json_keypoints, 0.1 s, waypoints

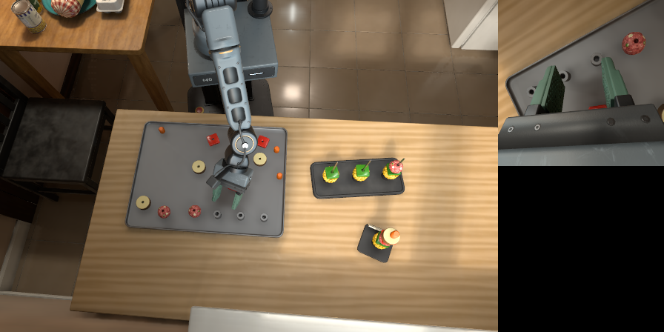R 625 -17 947, 62 -35 -71, -49 -87 0, 49. Camera 882 50 1865, -35 1 -94, 12 99 -4
{"arm": {"points": [550.8, 24.4, 1031.3, 641.7, 12.5, 946.7, 607.8, -47.1, 946.4]}}

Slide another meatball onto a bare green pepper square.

{"arm": {"points": [559.9, -49.3, 1007.1, 650.1, -69.6, 923.2, 610.8, -125.9, 922.7]}}
